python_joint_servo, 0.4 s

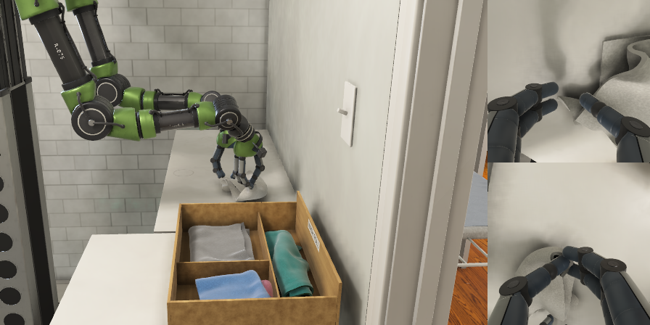R joints -7 12 85 20 -59 150, 608 -126 73, 4 2 -100, -84 -53 -4, 0, tips 0 -8 144, 12 1 146, -12 2 146. L joints -11 8 83 27 -55 158, 551 57 35, -9 -21 -97, 88 -48 3, 26, tips 0 22 146, 12 -21 146, -12 -21 146. Torso joints 727. Base. Camera 494 -1484 602, 7 94 -32, 100 -7 1
right.servo_j([-0.115, 0.213, 1.479, 0.345, -1.029, 2.615])
right.gripper.move(0.000)
right.move_thumb(0.000, -0.008, 0.144)
right.move_index(0.012, 0.001, 0.146)
right.move_middle(-0.012, 0.002, 0.146)
left.servo_j([-0.191, 0.143, 1.444, 0.463, -0.968, 2.766])
left.gripper.move(0.026)
left.move_thumb(0.000, 0.022, 0.146)
left.move_index(0.012, -0.021, 0.146)
left.move_middle(-0.012, -0.021, 0.146)
torso.move(0.727)
base.move(0.000, 0.000, 0.000)

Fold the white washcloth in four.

right.servo_j([-0.115, 0.213, 1.480, 0.345, -1.029, 2.616])
right.move_thumb(0.000, 0.020, 0.126)
right.move_index(0.012, -0.021, 0.132)
right.move_middle(-0.012, -0.020, 0.133)
left.servo_j([-0.221, 0.150, 1.405, 0.404, -0.944, 2.844])
left.gripper.move(0.025)
left.move_thumb(0.000, 0.022, 0.145)
